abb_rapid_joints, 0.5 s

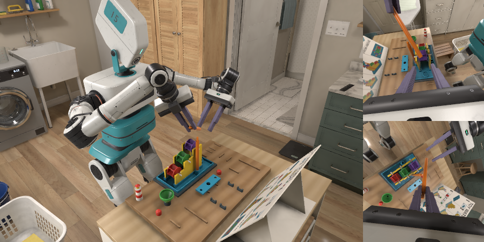R joints 103 37 -67 88 -74 94 -73, 508 -103 313, 19 43 -88, 72 55 42, 13. L joints 68 38 -44 95 -73 91 -42, 463 73 208, -9 -70 -71, -99 12 1, 48. Torso joints 323. Camera 987 -792 832, -52 69 -51, 81 59 -3
T_ROB_R: MoveAbsJ [102.8,37.1,-66.5,87.8,-74.5,93.6,-73.2], vmax, fine, tool0;
T_ROB_R: g_MoveTo 12.8;
T_ROB_L: MoveAbsJ [68.4,38.0,-44.0,94.8,-73.2,90.8,-41.6], vmax, fine, tool0;
T_ROB_L: g_MoveTo 48.4;
Set_torso [323.1];

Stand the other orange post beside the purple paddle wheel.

T_ROB_R: MoveAbsJ [109.2,34.9,-66.4,100.6,-78.7,97.4,-76.0], vmax, fine, tool0;
T_ROB_R: g_MoveTo 0.0;
